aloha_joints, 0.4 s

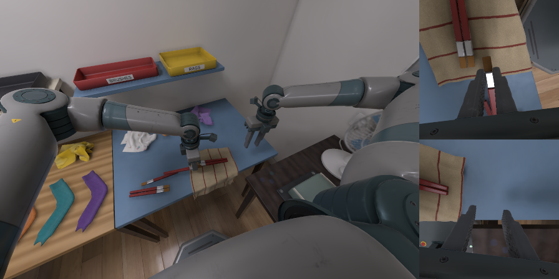R joints 100 74 -115 126 85 -72 59, 447 -390 111, 1 7 -100, -13 -99 -8, 46. L joints 92 2 -110 104 87 -71 3, 462 -96 70, 0 1 -100, -99 17 1, 15. Torso joints 709. Base. Head -23 49. Camera 127 -33 651, 60 -25 -76, -38 -92 0
[1.598, 0.027, -1.916, 1.820, 1.512, -1.234, 0.059, 0.12, 1.751, 1.297, -2.011, 2.203, 1.486, -1.262, 1.033, 0.36, 0.709, 0.000, 0.000, 0.000, -0.395, 0.858]

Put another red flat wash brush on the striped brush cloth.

[1.570, -0.150, -1.888, 1.625, 1.548, -1.251, 0.027, 0.07, 1.754, 1.297, -2.009, 2.204, 1.489, -1.265, 1.032, 0.36, 0.708, 0.000, 0.000, 0.000, -0.395, 0.858]
